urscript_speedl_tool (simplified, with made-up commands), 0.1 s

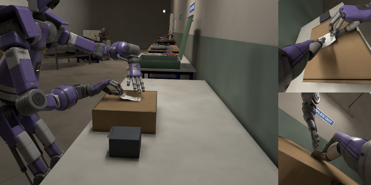R -91 314 1197, 88 47 -9, 47 -88 -4, 0, tips 16 39 124, 21 49 125, 4 51 124, -12 48 121. L -31 317 1309, -3 99 12, -27 -13 95, 28, tips 55 -104 74, 27 -143 97, 4 -151 106, -18 -145 98. Base. Camera 1251, 0 25 97, 100 -1 0

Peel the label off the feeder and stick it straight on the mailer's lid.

right: speedl(in_tool([0.000, 0.000, 0.000, 0.00, 0.00, 0.00]), a=5)
right: rq_move(255)
right: set_thumb([0.000, 0.000, 0.000])
right: set_index([0.000, 0.000, 0.000])
right: set_middle([0.000, 0.000, 0.000])
right: set_ring([0.000, 0.000, 0.000])
left: speedl(in_tool([0.011, -0.050, 0.020, -0.03, -0.04, 0.26]), a=5)
left: rq_move(179)
left: set_thumb([0.000, 0.000, 0.000])
left: set_index([0.000, 0.000, 0.000])
left: set_middle([0.000, 0.000, 0.000])
left: set_ring([0.000, 0.000, 0.000])
set_base([0.000, 0.000, 0.00])
